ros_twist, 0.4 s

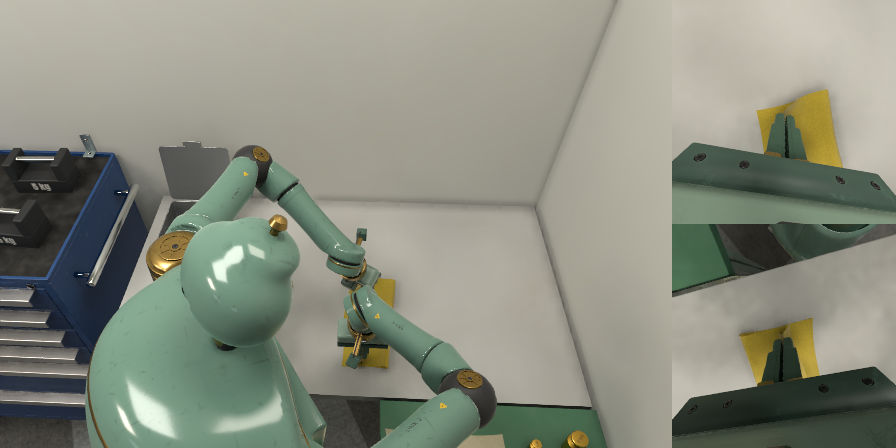R 366 93 38, 3 5 -100, -82 57 0, 2. L 481 261 44, 38 19 -90, 45 -89 0, 2. Base. Camera 12 -391 1131, 35 58 -74, 85 -52 -1

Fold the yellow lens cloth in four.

right_twist: {linear: {x: -0.010, y: 0.010, z: -0.039}, angular: {x: 0.00, y: 0.00, z: 0.00}}
right_gripper: {position: 0.000}
left_twist: {linear: {x: -0.011, y: 0.009, z: -0.042}, angular: {x: 0.00, y: 0.00, z: 0.00}}
left_gripper: {position: 0.000}
cmd_vel: {linear: {x: 0.000, y: 0.000}, angular: {z: 0.000}}
